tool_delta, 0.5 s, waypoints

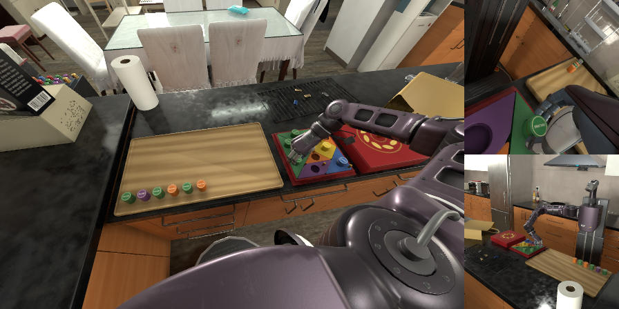R 243 500 319, 0 100 -1, -90 0 -43, 29, tips 13 17 105, 20 59 106, 5 59 105, -8 35 48, -19 34 44. Base. Head -19 56. Camera 545, 0 83 56, 100 0 0

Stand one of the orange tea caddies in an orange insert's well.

R495536471500500495517t500493500i500510500m500510500r500500506l501498504 B500500500
